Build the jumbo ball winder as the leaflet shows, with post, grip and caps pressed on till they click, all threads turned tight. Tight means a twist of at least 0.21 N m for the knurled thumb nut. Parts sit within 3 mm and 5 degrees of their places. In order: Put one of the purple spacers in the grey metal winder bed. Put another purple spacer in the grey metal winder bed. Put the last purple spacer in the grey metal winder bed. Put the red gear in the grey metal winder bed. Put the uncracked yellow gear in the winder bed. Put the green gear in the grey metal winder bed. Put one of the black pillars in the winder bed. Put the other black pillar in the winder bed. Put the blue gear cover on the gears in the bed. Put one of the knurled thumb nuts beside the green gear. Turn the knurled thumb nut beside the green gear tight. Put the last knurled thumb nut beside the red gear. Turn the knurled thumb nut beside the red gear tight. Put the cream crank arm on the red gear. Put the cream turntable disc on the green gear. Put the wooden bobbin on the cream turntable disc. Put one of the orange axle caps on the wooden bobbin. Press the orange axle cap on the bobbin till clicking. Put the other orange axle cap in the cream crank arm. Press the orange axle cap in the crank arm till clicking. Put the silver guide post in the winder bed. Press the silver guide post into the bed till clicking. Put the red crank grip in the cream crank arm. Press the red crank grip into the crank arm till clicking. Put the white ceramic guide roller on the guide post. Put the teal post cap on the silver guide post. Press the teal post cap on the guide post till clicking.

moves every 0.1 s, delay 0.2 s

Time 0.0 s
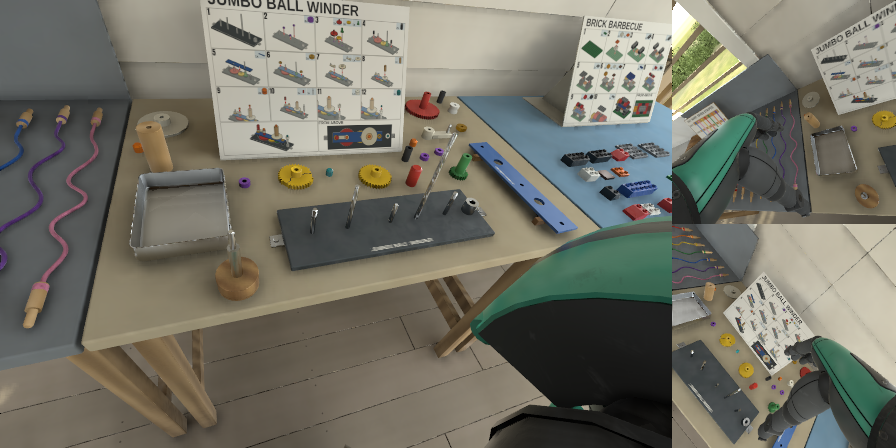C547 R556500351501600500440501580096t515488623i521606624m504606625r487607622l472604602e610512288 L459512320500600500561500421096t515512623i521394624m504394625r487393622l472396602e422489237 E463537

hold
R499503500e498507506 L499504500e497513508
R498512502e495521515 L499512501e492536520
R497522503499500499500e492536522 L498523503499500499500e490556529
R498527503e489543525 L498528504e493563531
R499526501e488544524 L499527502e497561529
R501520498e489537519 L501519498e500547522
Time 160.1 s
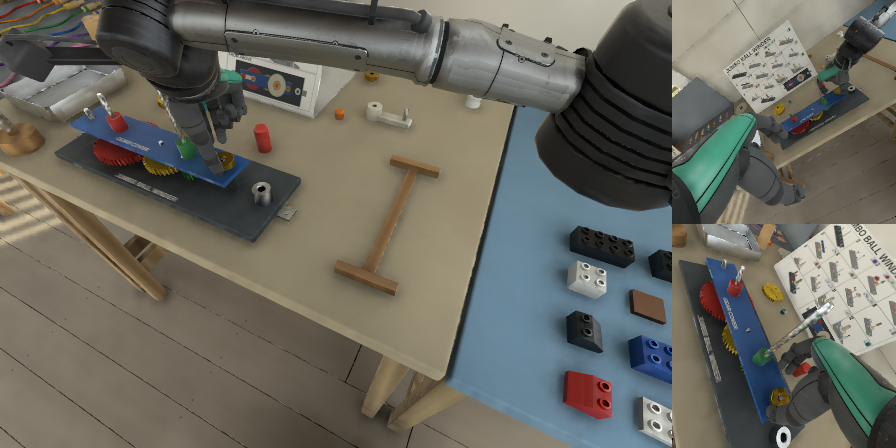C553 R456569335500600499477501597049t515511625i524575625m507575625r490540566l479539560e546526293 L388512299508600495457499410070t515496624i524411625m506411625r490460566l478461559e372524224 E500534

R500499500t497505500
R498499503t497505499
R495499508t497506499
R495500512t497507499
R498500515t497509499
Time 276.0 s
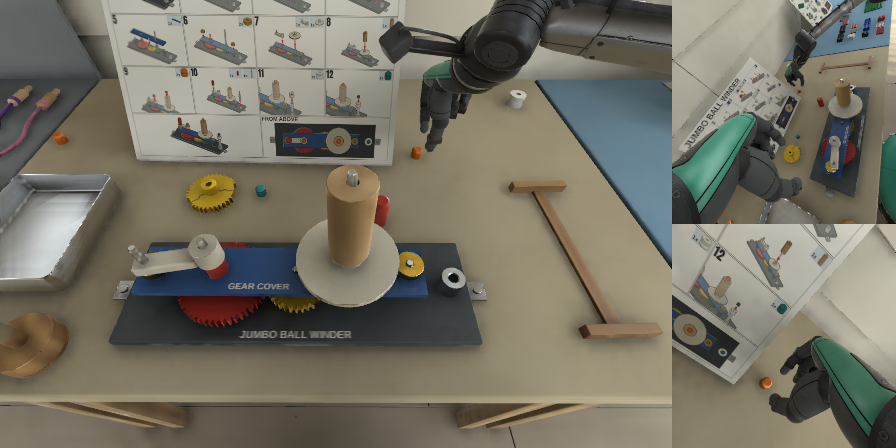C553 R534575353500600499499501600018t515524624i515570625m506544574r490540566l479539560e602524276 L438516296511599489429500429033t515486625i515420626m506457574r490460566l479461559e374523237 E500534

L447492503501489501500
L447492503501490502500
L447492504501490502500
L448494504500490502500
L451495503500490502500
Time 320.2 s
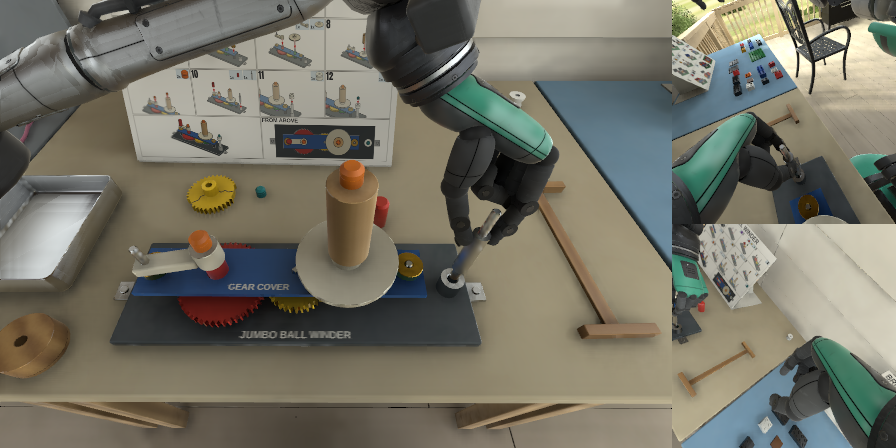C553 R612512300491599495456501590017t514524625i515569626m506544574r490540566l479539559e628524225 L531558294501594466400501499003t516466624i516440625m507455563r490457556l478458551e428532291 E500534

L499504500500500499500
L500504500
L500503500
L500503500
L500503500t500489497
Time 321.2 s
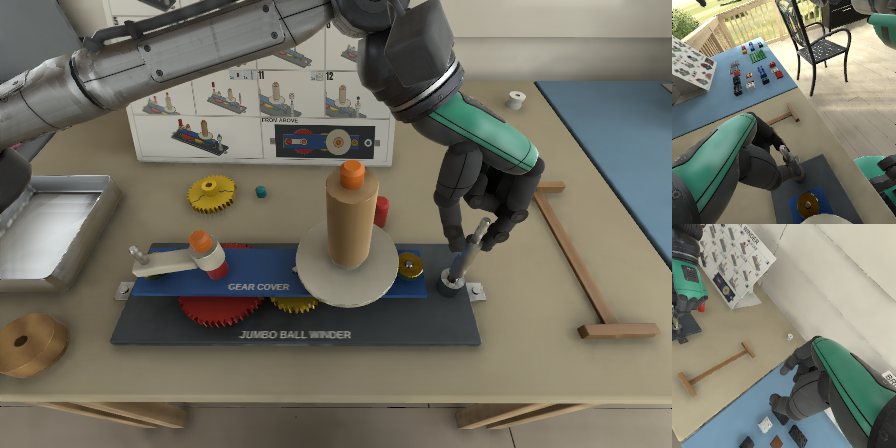C553 R612512300491599495456501590017t514524625i515569626m506544574r490540566l479539559e628524225 L531561294503594466400503499003t515466625i516440625m507455563r490457556l478458551e427535290 E500534

L500503500t501487496i502511496
L500506500
L500508500
L501506500t500490497i501509497
Lt500497499i500503499
L500501499t500501500i500499500
Lt500502500i500499500
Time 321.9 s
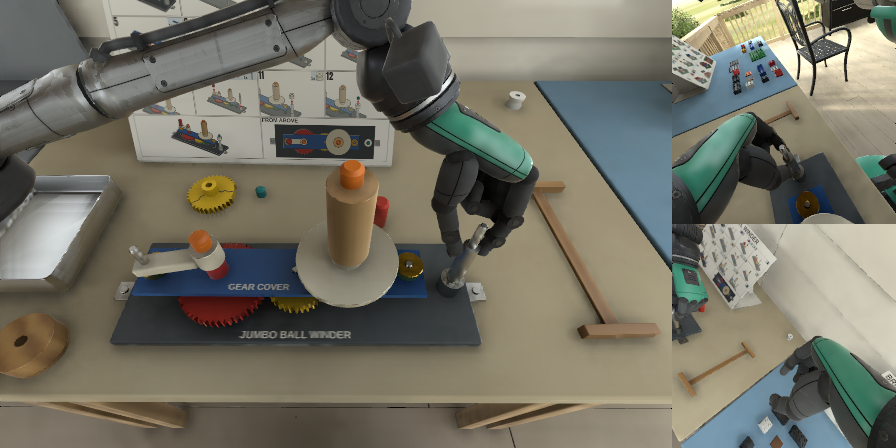C553 R612512300491599495456501590017t514524625i515569626m506544574r490540566l479539559e628524225 L531564294503594466400503499003t515466625i516440625m507455563r490457556l478458551e427536290 E500534

Lt500502500i500499500
L500500500t500502500i500498500
Lt500506500i500495500m500500502r500501501l500501501
Lt500505500r500501502
Lm500501507r500502506l501502505
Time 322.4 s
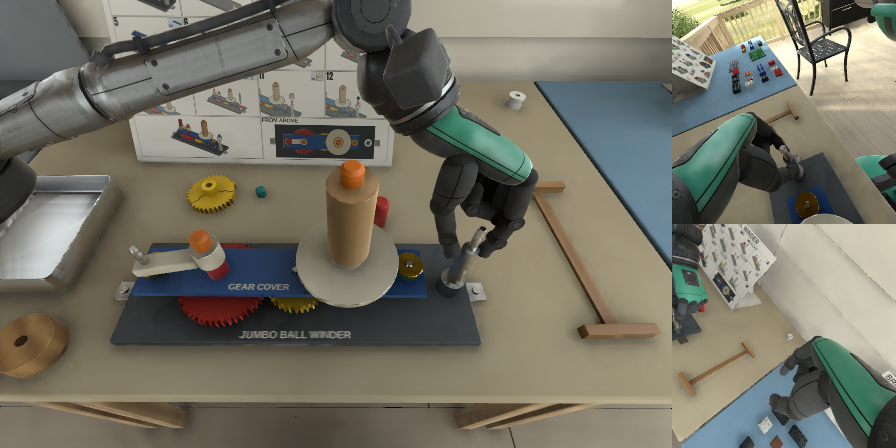C553 R612512300491599495456501590017t514524625i515569626m506544574r490540566l479539559e628524225 L531564294503594466400503499007t515469625i516438625m507455563r490457556l478458551e427536290 E500534

Lm500500506r500501504l501501504
L500497500r500501507l501501506
L501484499m500499503r500501505
L501470498r500501504l500501504
L501467498m500500502
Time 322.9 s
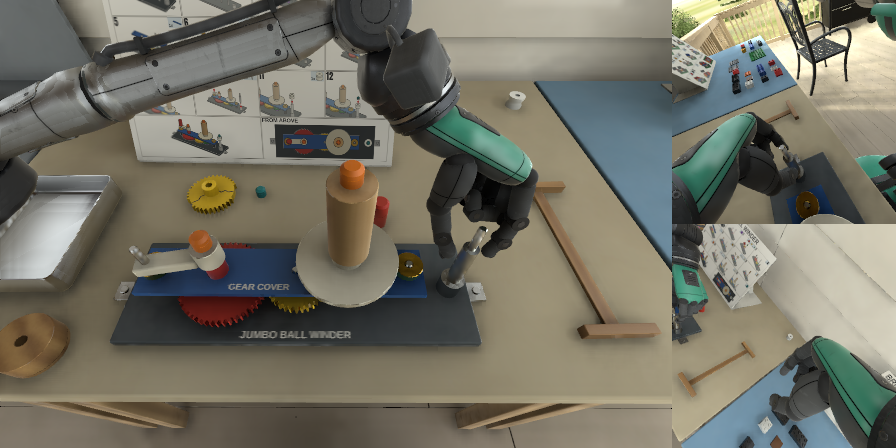C553 R612512300491599495456501590017t514524625i515569626m506544574r490540566l479539559e628524225 L531564294503594466400503499014t515473625i516433625m507456569r490459562l478460556e427536290 E500534

L501475499m499500502r500500501e503486501
L501487500
L500495500
Lm500501501
Lt500496500i499502500m500501502
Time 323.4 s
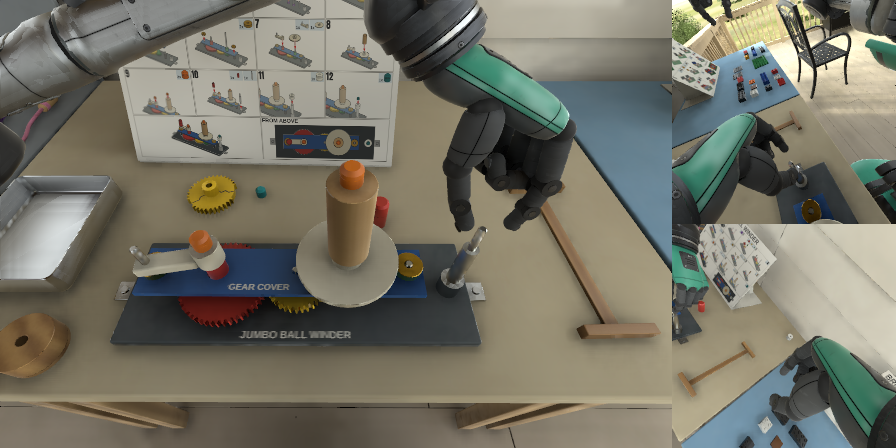C553 R612512300491599495456501590017t514524625i515569626m506544574r490540566l479539559e628524225 L532552294504594466400503499014t515473625i516433625m506455572r490460566l478461560e428530291 E500534

Lt500494500i499504500
Li500504500
Lt500495500i500505500
Lt500495500i501505500
Lt500495500i500505500
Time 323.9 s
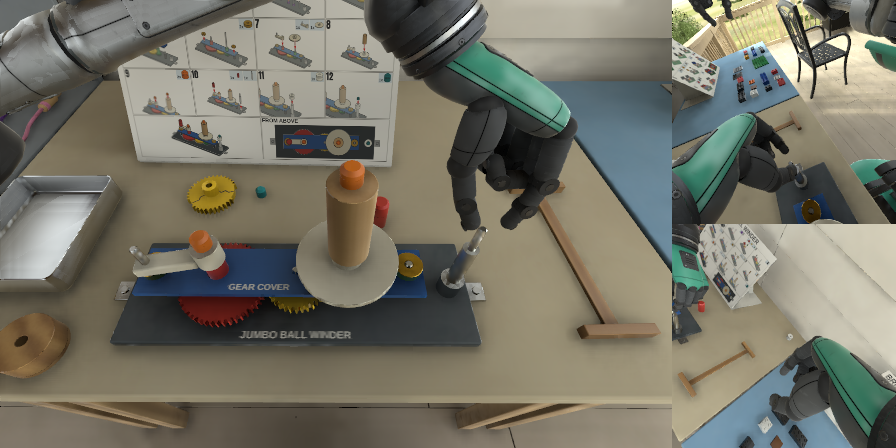C553 R612512300491599495456501590017t514524625i515569626m506544574r490540566l479539559e628524225 L532552294503594466400503499007t515468625i515436625m506457574r490460566l478461560e428530291 E500534

Lt500495500i501505500
Lt500495500i501505500
Lt500495500i501505500
Lt500495500i500505500
L500500499i500505500
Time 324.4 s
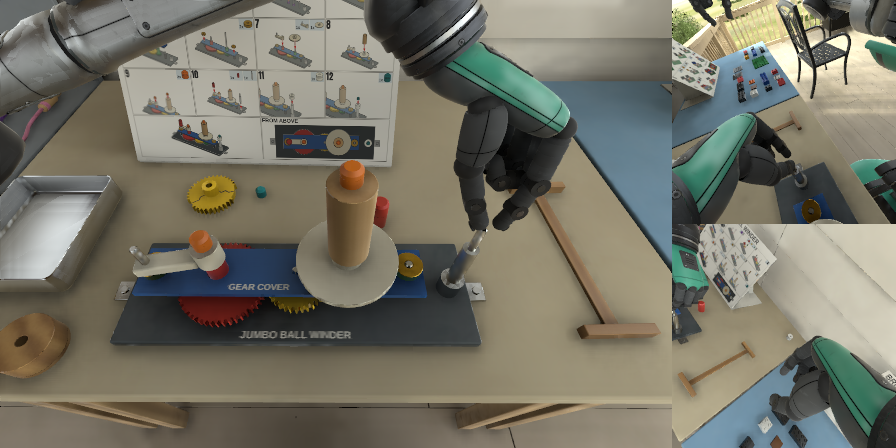C553 R612512300491599495456501590017t514524625i515569626m506544574r490540566l479539559e628524225 L532552294503594466400503499000t515461625i516444626m506456574r490460566l478461560e428530291 E500534

L500502499t500494498i500505498m500500499l501500499
L500504500t501489496i502510496m500500497r500500497l501499498
L500506500t500494498i501505498l501500497
L500507500m500500497r500500497
L499510499i501505499m500500497r500500497l500500498
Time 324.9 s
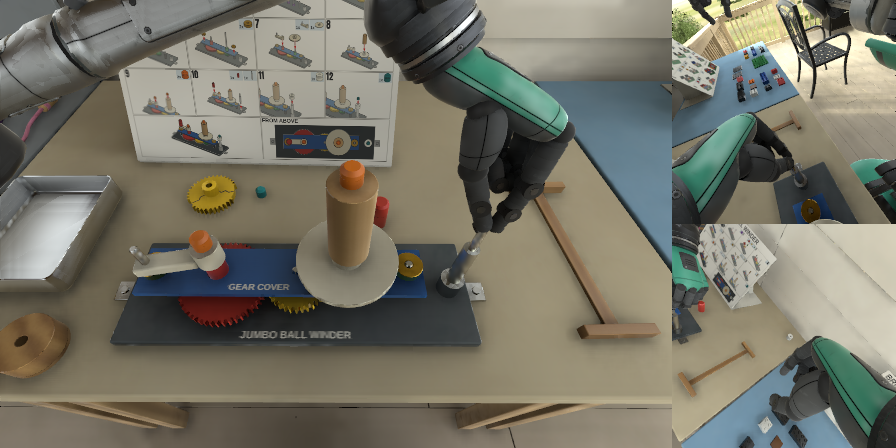C553 R612512300491599495456501590017t514524625i515569626m506544574r490540566l479539559e628524225 L532553294504594466400503499000t515457624i516447626m506456573r490460564l479461558e428531291 E500534

L499512500t500492497i501509497r500499498
L500511500m500500498r500499498l500499498
L501510499t498493498
L501505499m500500499
L501499499t498494498
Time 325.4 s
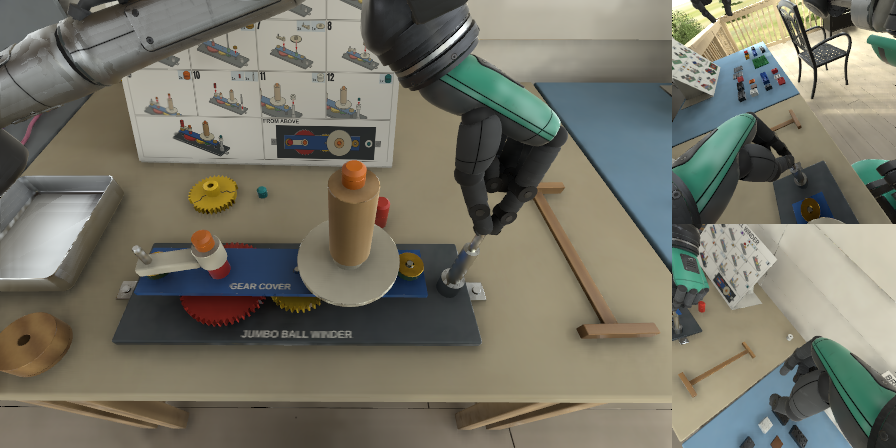C552 R612512300491600495456501590017t514524625i515569626m506544574r490540566l479539559e628525225 L532554295504594466400504499000t517455624i516446626m506456569r490459561l479460555e428532291 E500534

L501496499t498500499i501504498m500500501r500500501l500500501
L501495499t498510500i500495499m500501503r500501503l501501502
L500495499t499516500i499488500m500500505r500501505l500501504
L500499499t499515500i499488500m500500505l500501504
L500508500m500500502l500500502
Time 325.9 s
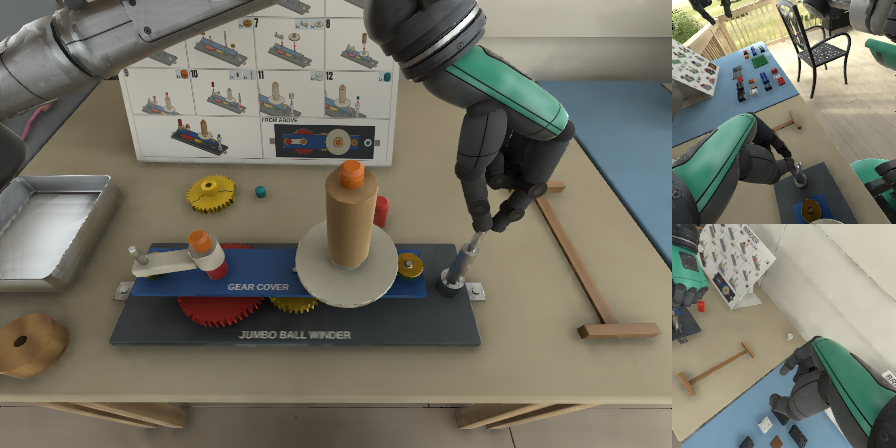C553 R612512300491599495456501590017t514524625i515569626m506544574r490540566l479539559e628524225 L532553294503594466400503499000t516460624i516444625m506457571r490460562l479461556e428531291 E500534

L500517500m500500501l500500501
L499526500e495510499
L500529500e495511499
L500523500
L500512500
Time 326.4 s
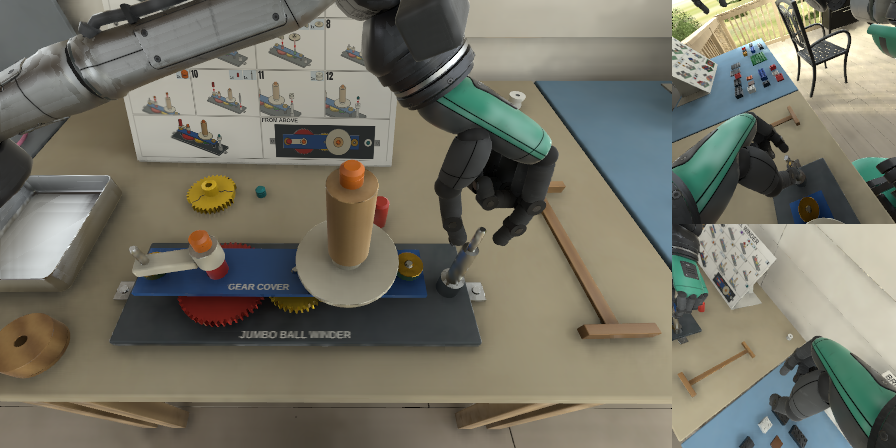C553 R612512300491599495456501590017t514524625i515569626m506544574r490540566l479539559e628524225 L531560294503594466400503499013t515473624i516433625m506457574r490460566l478461559e428533290 E500534

hold
hold
hold
Lt500496500i500505500
hold
Lt500496500i500505500
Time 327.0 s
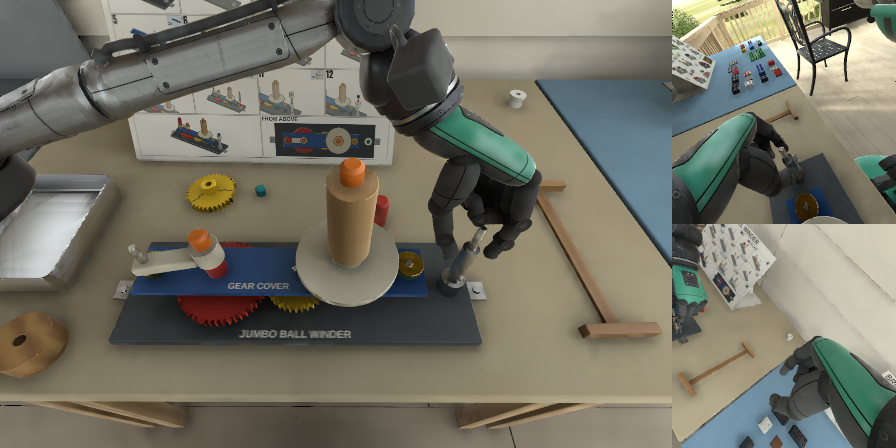C553 R612511300491599495456501590017t514524625i515569626m506544574r490540566l479539559e628524225 L532564294503594466400503499013t515473624i515433625m506456574r490460566l478461559e427536290 E500534

Lt500497500i500505500
Lt500501500i500505500
Li500505500
Lt500498500i500502499
Lt500493499i501507498m500500499r500500499l501500499
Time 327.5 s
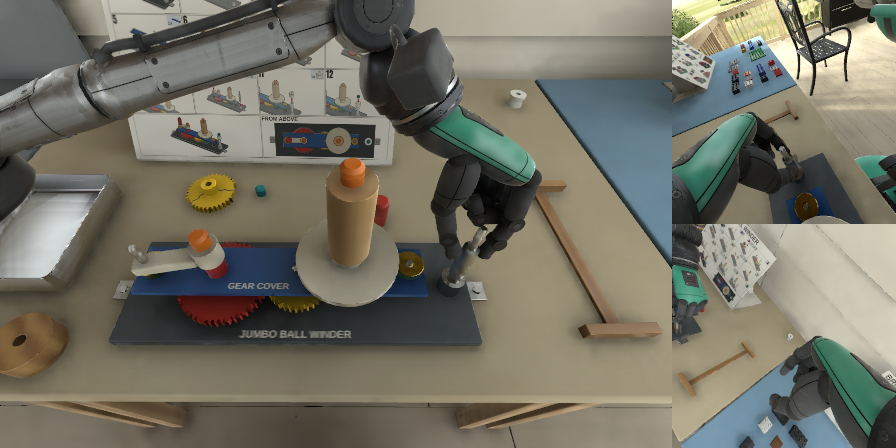C553 R612511300491599495456501590017t514524625i515569626m506544574r490540566l479539559e628524225 L531564294503594466400503499006t515469624i516440626m506457574r490460566l478461559e427536290 E500534

Lt501488497i502511496m500500497r500500497l501500497
Lt501487496i502513495
L500499500t501487496i502514495m500500497r500500497
L500496500m500500497r500500497l501499497
L500495500m500500497
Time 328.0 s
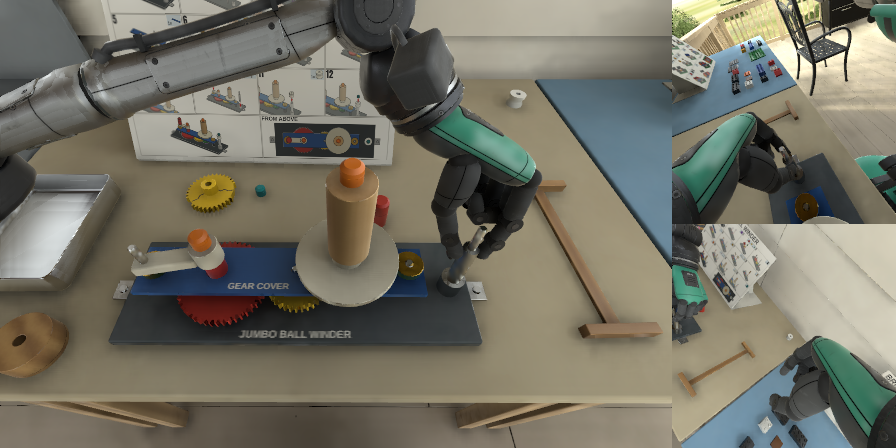C553 R612511300491599495456501590017t514524625i515569626m506544574r490540566l479539559e628524225 L532564294503594466400503499004t515468624i516442625m506456572r490460563l479461557e427536290 E500534

Li502513495m500500497r500500497
Lm500500497r500499497l500500498
hold
Lt502487496m500500497r500499498l500499498
Lt502490498i502510497
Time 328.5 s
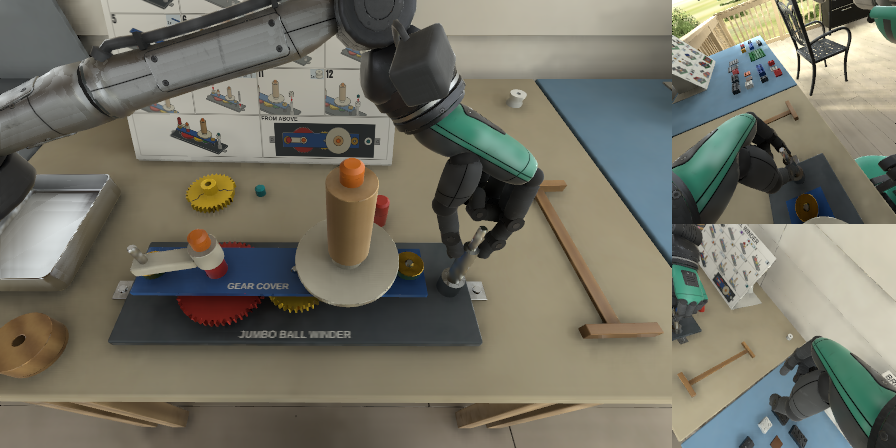C553 R612511300491599495456501590017t514524625i515569626m506544574r490540566l479539559e628524225 L532564293503594466400503499004t514468624i516443625m506456567r490460559l479460553e427536290 E500534

Lt501497499i501503499m500500501r500500501l500500501
Lt500501500i500499500
Lt500501500i499499500
Lt500502500i499498500
Lt500502500i499498500
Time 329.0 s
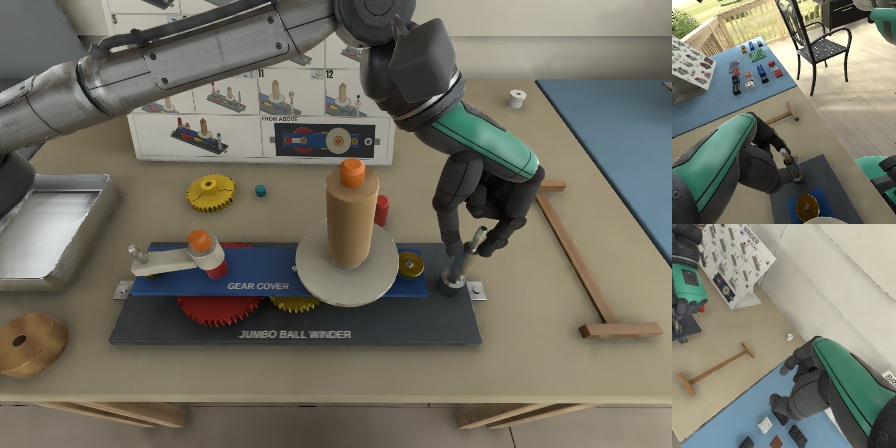C553 R612511300491599495456501590017t514524625i515569626m506544574r490540566l479539559e628524225 L532563294504594466400504499006t514470624i516441626m506456567r490459559l479460553e427535290 E500534

Lt500505500i499493500m500500501r500500501l500500501
Lt501504500i500492500m500500502r500501504l501501502
Lt501502500i500494500m500500502l501502503
Lm500500502r500500504
Lm500500502r499499503l500500502
Lm500500502r500500502l500500502
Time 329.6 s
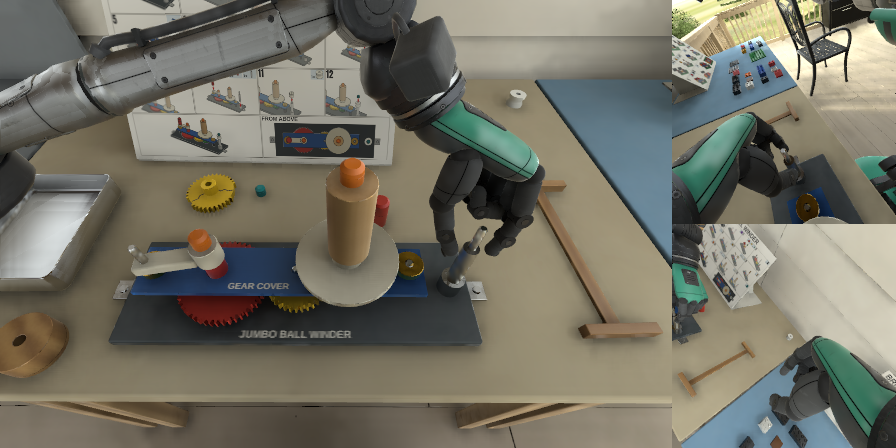C553 R612512300491599495456501590017t514524625i515569626m506544574r490540566l479539559e628524225 L532563294504594466400503499015t515475624i515433626m506456569r491460562l479461556e427535290 E500534

R499499500 L500499501m500500502r500500502
R492499501 L500497509m500500502
R483500503500498500500t501499500i500501500 L499494519m500500502l500499501
R471508507500496500500t501497500i500504500 L496485526m500500502
R462517509499494501500 L491477526
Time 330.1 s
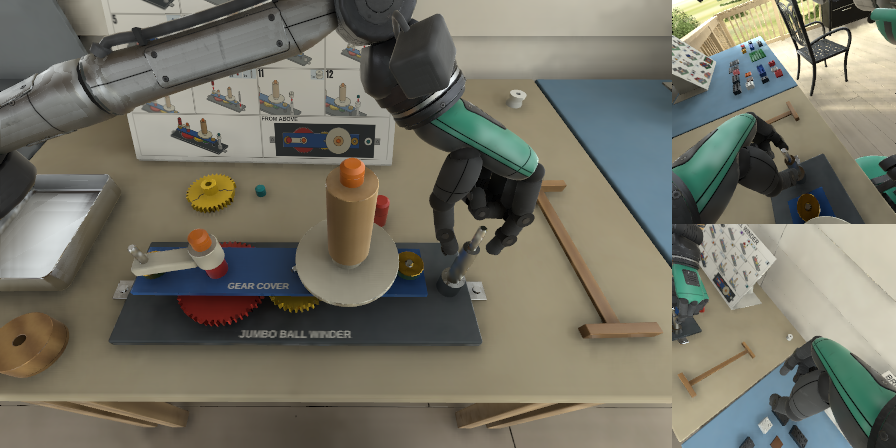C553 R611511300491599495456501590017t514524625i515569626m506544574r490540566l479539559e628524225 L532563295503594466400503499015t515474624i515432626m506456572r490460565l479462558e427535290 E500534

R456525509499492502500 L475474517501498500500l500500501e485487497
R453527510499491502500 L459476507501496500500e465489491
R452528510500491502500 L448478500502491500500e451491484
R451528510500492502500 L446481498503488501500e448493479
R452528510500492502500 L446482498503486501500e448492474
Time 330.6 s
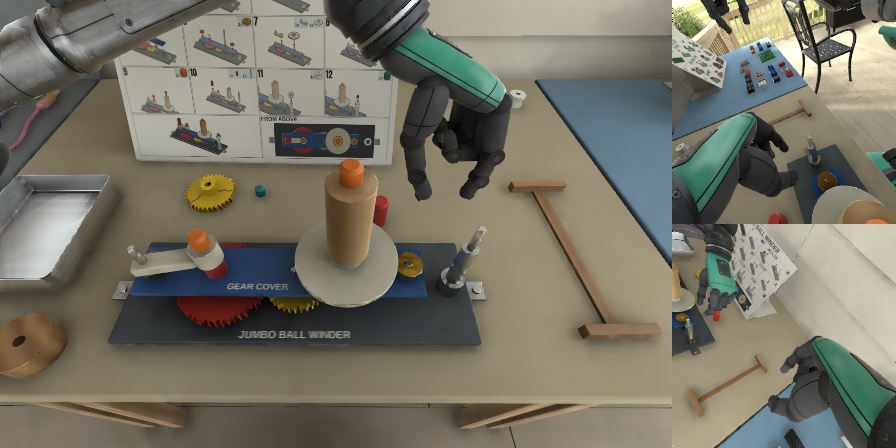C553 R593520304491599492446501584022t515521625i515573626m506544575r490540566l479539559e628525226 L522553304504594467400504497015t515474624i515432626m506456574r490460566l479461560e422531289 E500534

R452529511499491501500 L447483498503485501500e451492470
R452528511499491501500 L447482498503485502500e454492467
R451529511499492502500 L446482498503485502500e459492465
R452528510500492502500 L446482498502485502500e463492463
R452528510500492502500 L446482498502485502500
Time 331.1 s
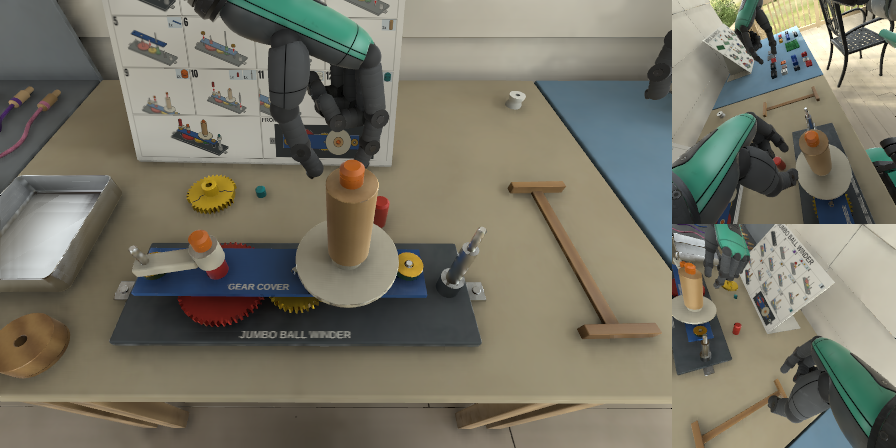C553 R569535309491599489434502575022t515521625i515573626m506544575r490540566l479539559e627525232 L496544304511596474404503473015t515474624i515432626m506456574r490460566l479461560e397528275 E500534

R452528510500492501500 L447482498502486502500
R452528510499491501500 L447482498502486502500
R452528511499491501500e487504534 L447482498502485503500
R452528511499492502500e484504535 L447483498502485503500
R452528511500492501500 L447482498502485503500
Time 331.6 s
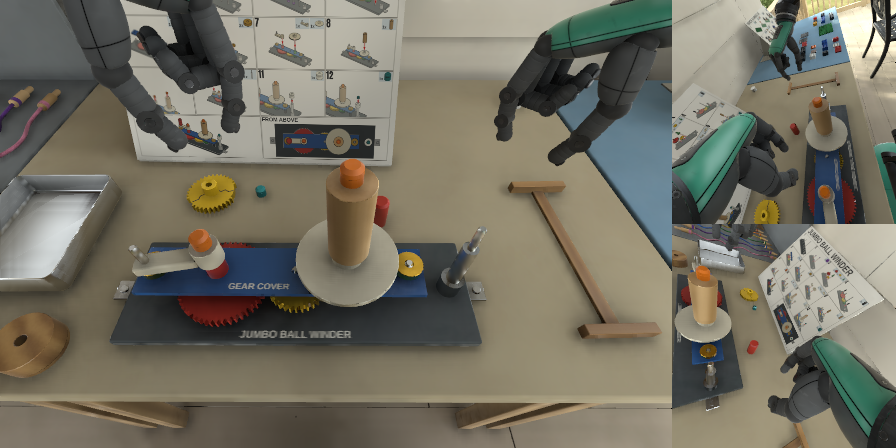C553 R545549314490599486424501564022t515521625i515573626m506544575r490540566l479539559e623527247 L469535303514597481414503449015t515474624i515432626m506456574r490460566l479461560e381525255 E500534

R454528511500492501500 L447483498502485503500
R459526510500493501500 L447482498502485503500
R465524508500494501500 L447482498502486503500
R476520505500496501500 L447482498501486504500
R486517503 L448482498501485504500
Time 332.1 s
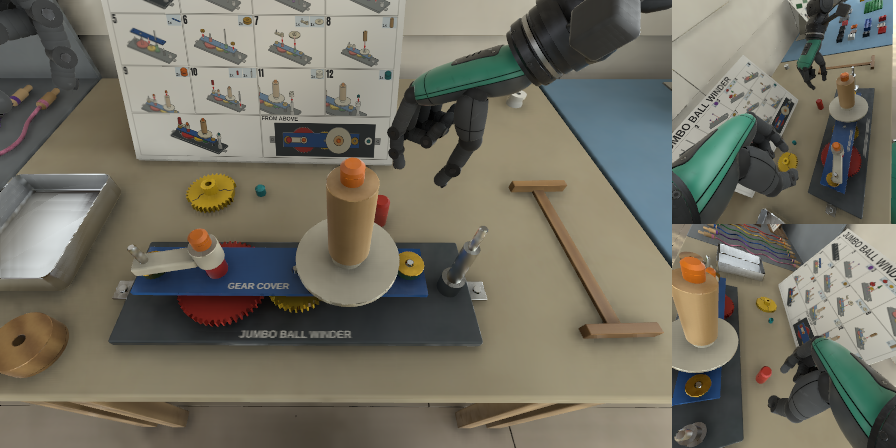C553 R521563318491598483415501553022t515521625i515573626m506544575r490540566l479539559e613530265 L443526301514598489430502428015t515474624i515432626m506456574r490460566l479461560e373524236 E500534

R494510502 L448482498501485504500
L448482498502486504500
R500499500500500500500 L447483499501489503500
L448483499500492502500
L449484499
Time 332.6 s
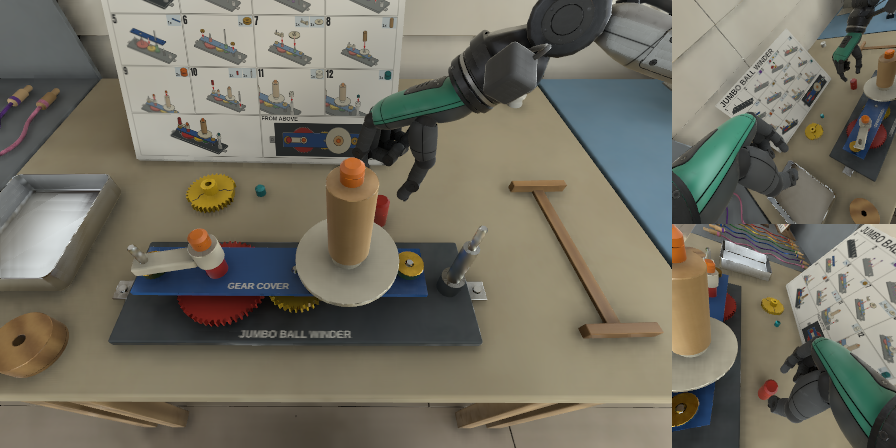C553 R514570320490598482413500550022t515521625i515573626m506544575r490540566l479539559e608533270 L416518300511599495450501413015t515474624i515432626m506456574r490460566l479461560e371524225 E500534

L453487499500498501500
L461494499
L472500500
L485502500
hold
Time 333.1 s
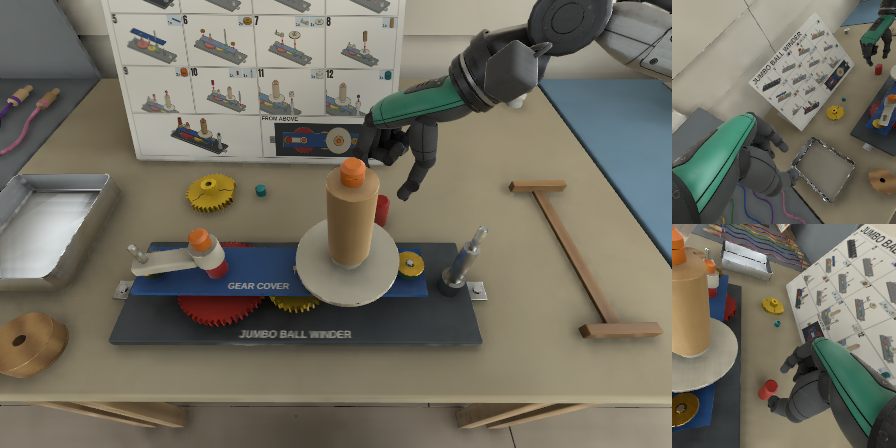C553 R514570320490598482413501549022t515521625i515573626m506544575r490540566l479539559e609533270 L392511299510599496458501409015t515474624i515432626m506456574r490460566l479461560e371524224 E500534

L500500500
hold
hold
R499507497500499500500
R498513494e502501497
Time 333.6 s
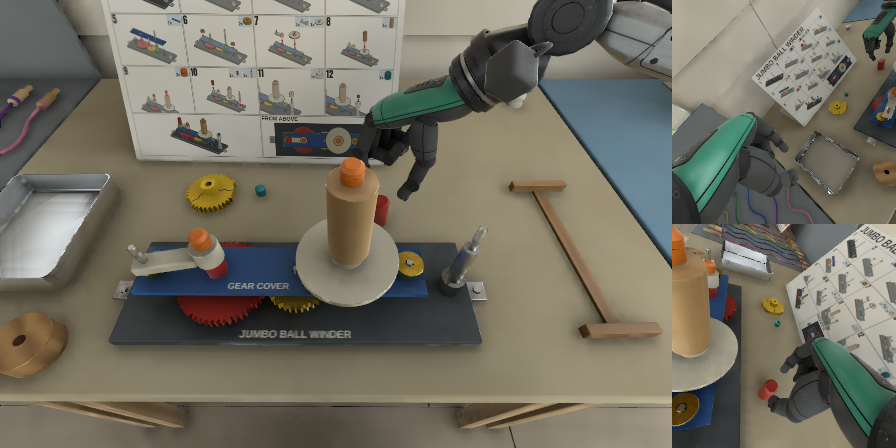C553 R514570320490598482413501549022t515521625i515573626m506544575r490540566l479539559e608533270 L388512299509599496457500410015t515474624i515432626m506456574r490460566l479461560e371524224 E500534

R499517495
R499515498501500500500
R500516499
R500513500
R500510500
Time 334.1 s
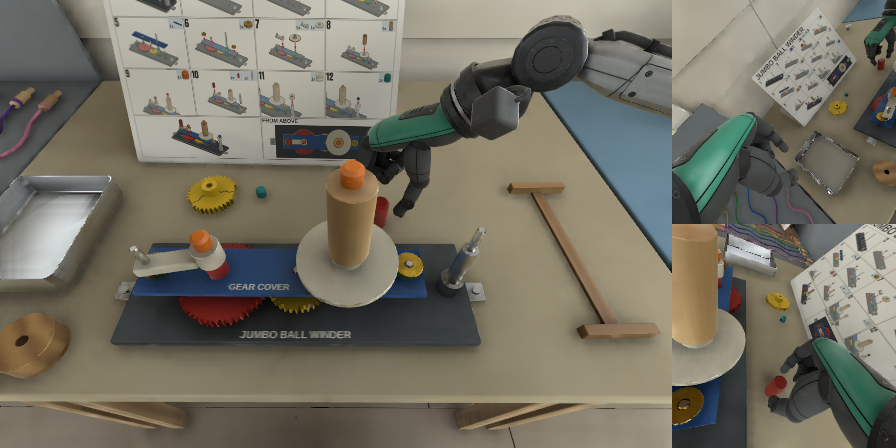C553 R513577319491598482413500549022t515521625i515573626m506544575r490540566l479539559e609535270 L388512299509600496457500410015t515474624i515432626m506456574r490460566l479461560e371524224 E500534

R500507500
hold
hold
hold
Rt500507500i500494500
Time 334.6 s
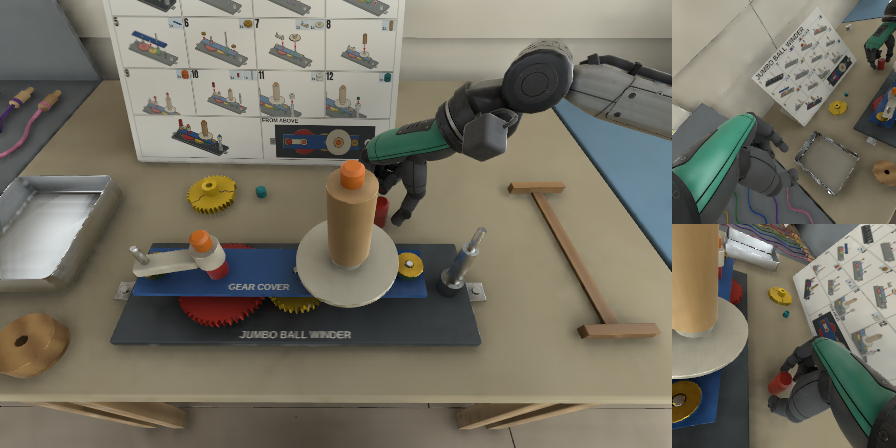C553 R513581319491598482413500549022t515521625i515573626m506544575r490540566l479539559e609537269 L388512299509600496457500410015t515474624i515432626m506456574r490460566l479461560e371524224 E500534

hold
Rt500507500i500494500
Rt500506500i500493500
Rt500505500i500493500
Rt500501499i500497499
Rt500505498i500494498m500500499r500500499
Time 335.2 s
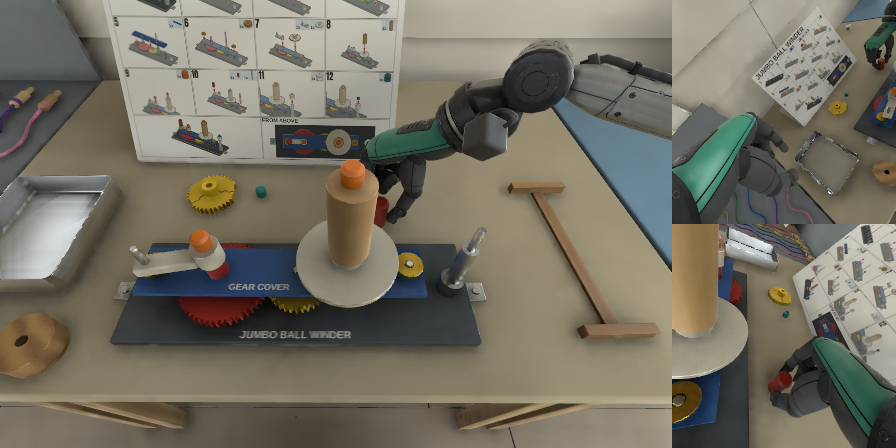C553 R513581319490598483413500549011t515529625i516566626m506544574r490540566l479539559e609537269 L388512299509600496457500410015t515474624i515432626m506456574r490460566l479461560e371524224 E500534

Rt500510497i501490497m500500497r500500497l500500498
Rt501513496i502488496l501500497
Rm500500497r500500497
Rt501513497m500500497r500500497l501501498
Ri501489497m500500497r500500497l501501498
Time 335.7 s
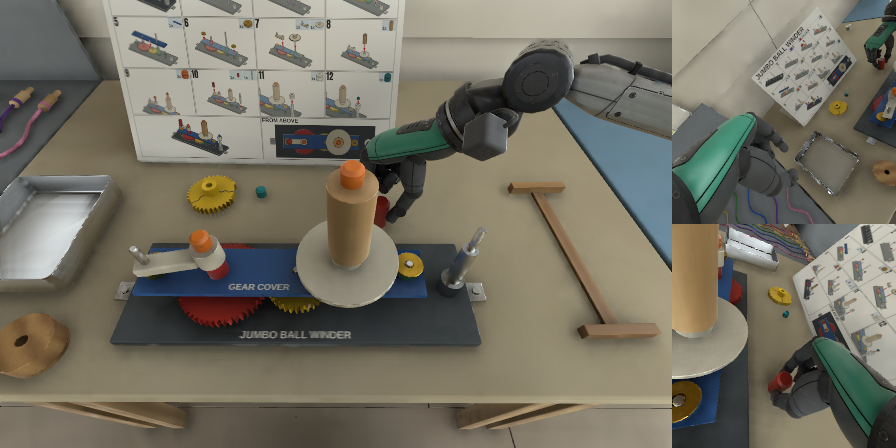C553 R513581319490598482413500549009t516530624i516563625m506544572r490540564l479539557e609537269 L388512299509599496457500410015t515474624i515432626m506456574r490460566l479461560e371524224 E500534

Rt500512497m500500497r500500497l500500498
Rm500500497r500500497l500500498
hold
Ri502488497m500500497r500501497l500501498
R500499500
R500497500m500500497l500501498
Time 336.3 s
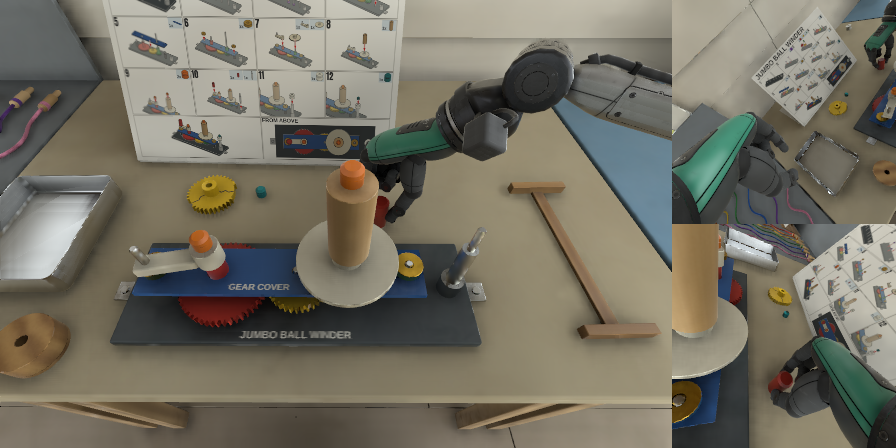C553 R513581319490598482413500549008t515531624i515564625m506544567r490540559l479540553e609537269 L388512299509599496457500410015t515474624i515432626m506456574r490460566l479461560e371524224 E500534

R500494500
R498491499m500501498r499501499l500501499
R490485497500498500500
R480479494500496500500
R468475490500493500500r500502499
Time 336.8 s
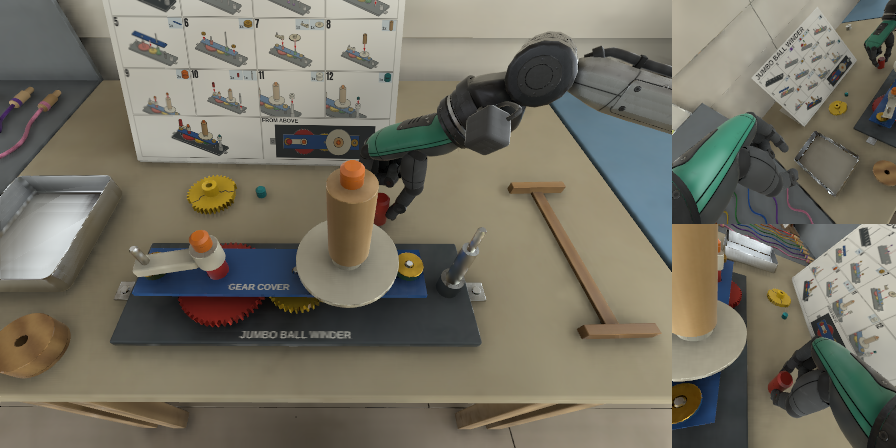C553 R513579319490598483413500549008t515531624i515564626m506545563r490541557l478541551e609536269 L388512299509599496457500410015t515474624i515432626m506456574r490460566l479461560e371524224 E500534

R459474487500491500500e475489524
R453474486500490500500e469487527
R452475487500490500500e466487526
R452474486500490501500e463489524
R452474486500490501500e460489522
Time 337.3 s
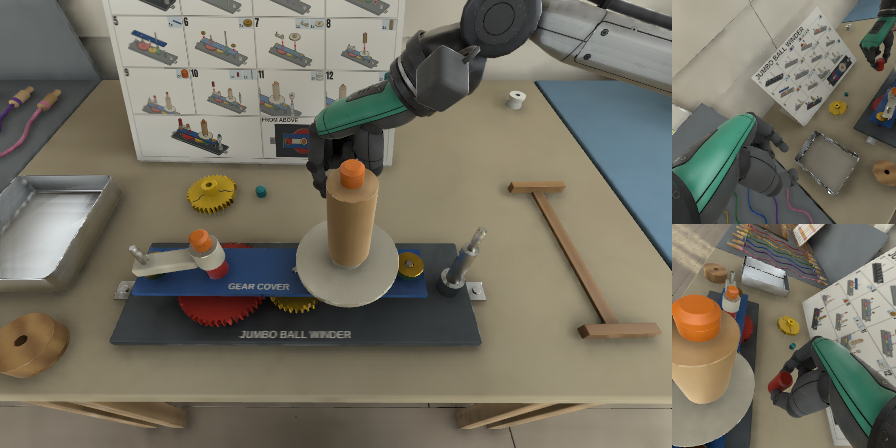C553 R500568314493598482408500539009t515531624i515564626m506545563r490543556l478542551e599532279 L388512299509600496457500410015t515474624i515432626m506456574r490460566l479461560e371524224 E500534

R452475485500489500500e457488520
R451476485500489500500e456487517
R451475485500490501500
R452476485500490501500
R454482484500490500500
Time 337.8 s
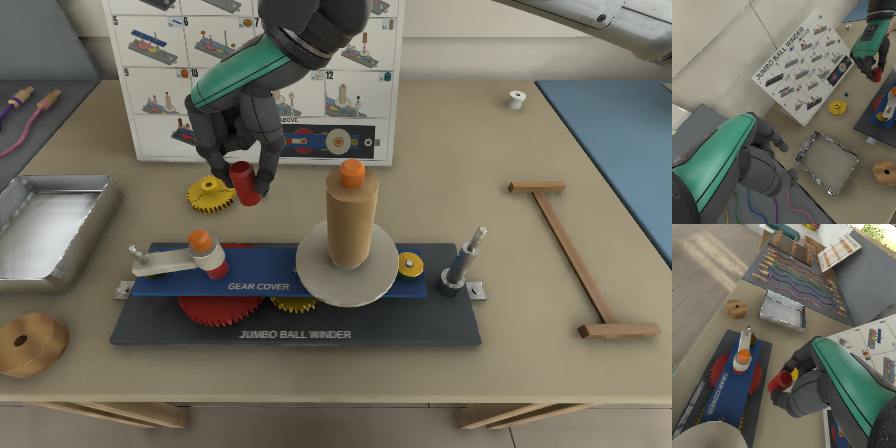C553 R473555306497598480402501520009t515531624i515564626m506545563r490543556l478542551e578525290 L388512299509600496457500410015t515474624i515432626m506456574r490460566l479461560e371524224 E500534

R458491482501490500500
R473502476501491501500e477499502
R490510472500493501500e495503501
R500511474500496501500e505504500
R502506480
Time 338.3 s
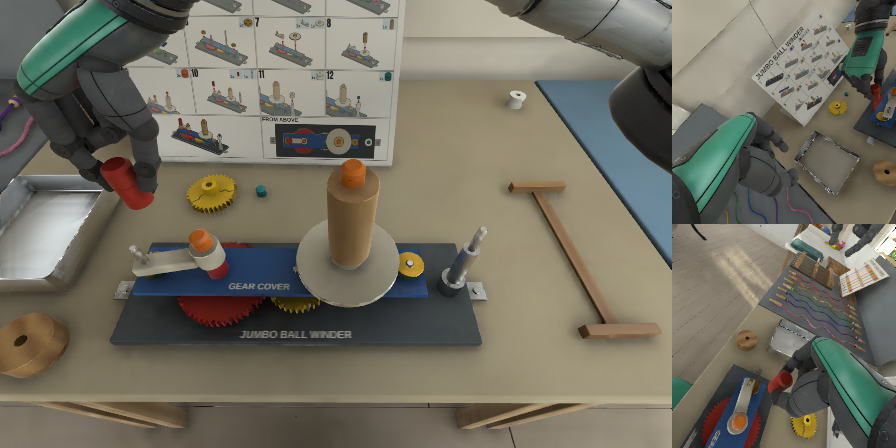C553 R453548297500598480400501502009t515531624i515564626m506545563r490543556l478542551e557522293 L388512299509599496457500410015t515474624i515432626m506456574r490460566l479461560e372524224 E500534

R501502488
hold
hold
hold
hold
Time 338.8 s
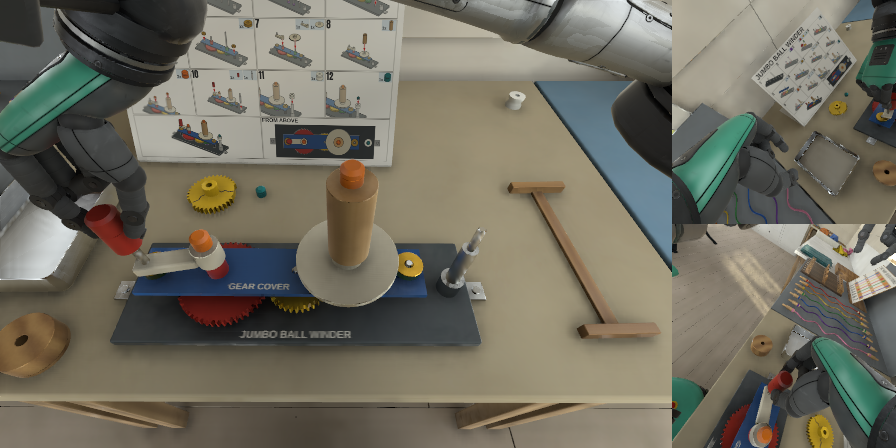C553 R453551289500598480400500499009t515531624i515564626m506545563r490543556l478542551e558523293 L388512299509599496457500410015t515474624i515432626m506456574r490460566l479461560e371524224 E500534

R500500501500499501500
R500500502500499502500
R501501502
R501501501
hold
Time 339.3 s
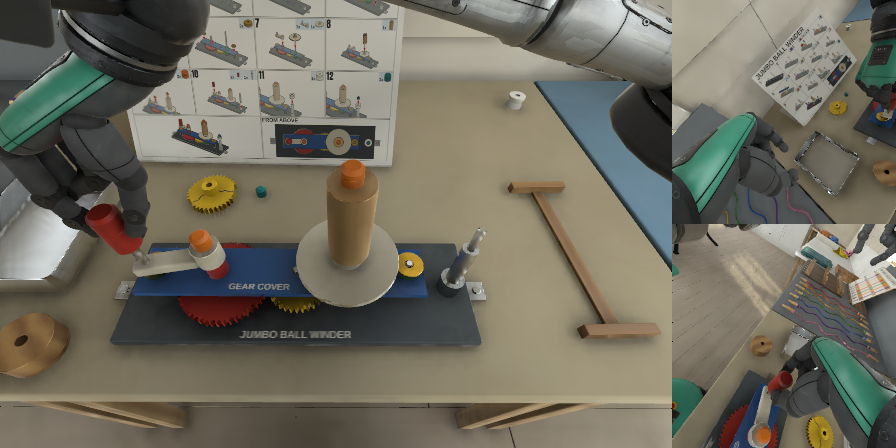C553 R453551289499598480400498498009t515531624i515564626m506545563r490543556l478542551e559524293 L388512299509599496457500410015t515474624i515432626m506456574r490460566l479461560e371524224 E500534

hold
hold
R500501499
R500502498501500500500
R500503498
R500503499
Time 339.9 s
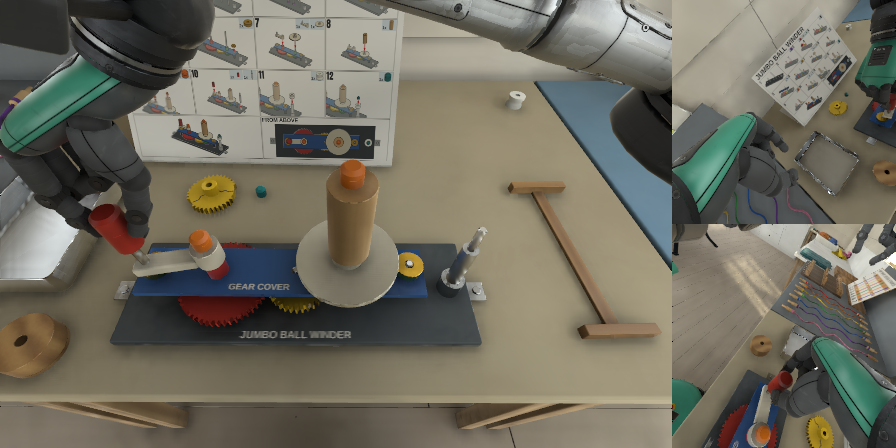C553 R453552289498598480400498498009t515531624i515564626m506545563r490543556l478542551e559524293 L388512299509599496457500410015t515474624i515432626m506456574r490460566l479461560e371524224 E500534

R501504500
R501504500
R500503500
R500503500
hold
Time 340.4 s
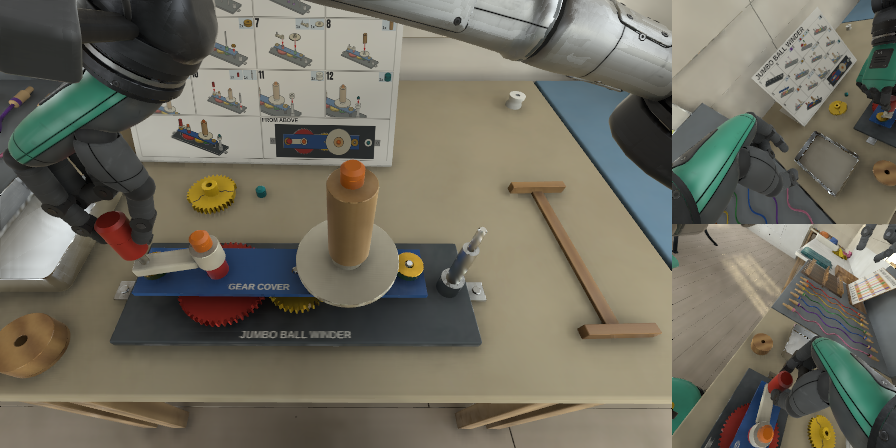C553 R453554289498598481400498498009t515531624i515564626m506545563r490543556l478542551e559525293 L388512299509599496457500410015t515474624i515432626m506456574r490460566l479461560e371524224 E500534

hold
hold
R500503501i502487496
R500506502i502486495
R500506503501500500500t499512496
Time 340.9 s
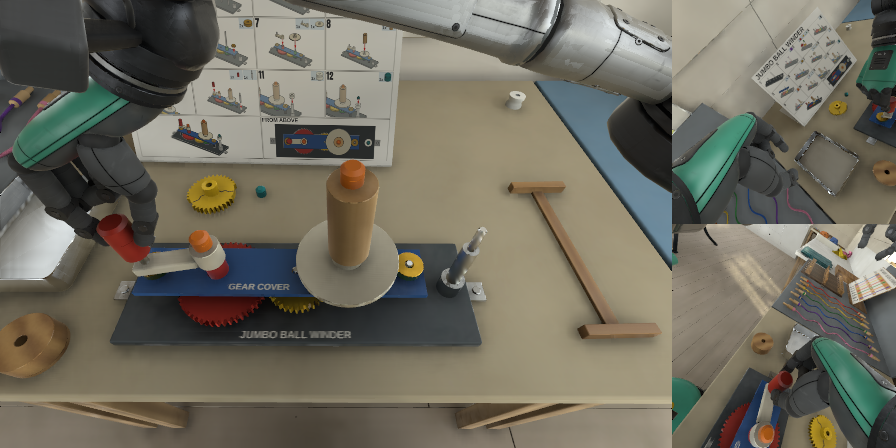C553 R453555289498598481400498498009t515531624i515564626m506545563r490543556l478542551e560526293 L388512299509599496457500410015t515474624i515432626m506456574r490460566l479461560e371524224 E500534

R500504504
R500503504t500513496i502487496
R500503503
R500503502
R500503500499500500500t501510497i502490497
